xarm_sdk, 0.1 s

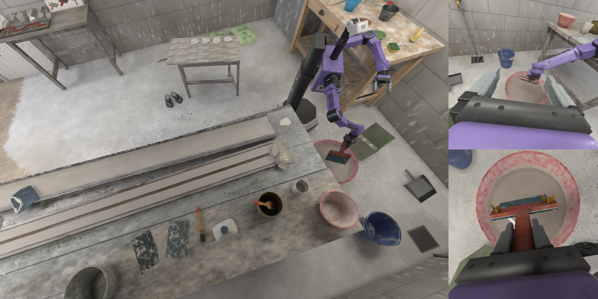R 364 -559 497, -1 -36 -93, -100 8 -2, 37. L 454 -217 884, 8 -94 -34, -100 -9 0, 94. Base. Camera -490 -1516 2030, -15 41 -90, 97 23 -5
right.set_servo_cartesian([364.0, -558.6, 497.5, -179.0, -21.0, -94.8])
right.set_gripper_position(339)
left.set_servo_cartesian([453.7, -217.1, 883.8, -179.4, -69.9, -85.6])
left.set_gripper_position(850)
base.move(0.0, 0.0, 0.0)

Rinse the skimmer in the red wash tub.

right.set_servo_cartesian([363.2, -558.1, 424.7, -179.1, -21.3, -94.6])
right.set_gripper_position(3)
left.set_servo_cartesian([453.8, -217.3, 883.6, -179.4, -70.0, -85.6])
